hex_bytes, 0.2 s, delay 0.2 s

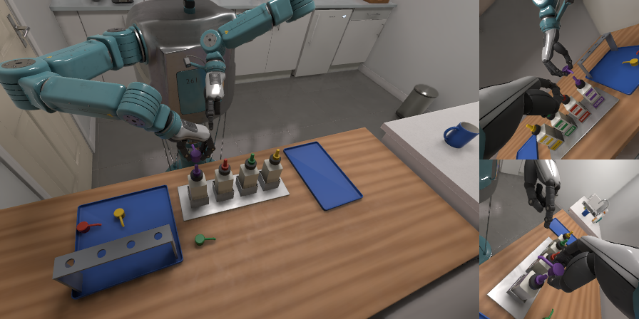R -77 473 424, 0 100 0, 93 0 38, 18, tips 15 29 124, 24 61 126, 6 63 125. L -41 467 588, 4 98 -21, -19 21 96, 0, tips 33 -78 94, 29 -110 121, 5 -40 64. Base. Camera 710, 7 75 66, 100 -10 0

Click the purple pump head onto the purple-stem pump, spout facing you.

8017FD891800800800F9780080D7FA8007F27F38017FE7F392475E8A58DA7D37C4FFF800800800800800800800800800800800800
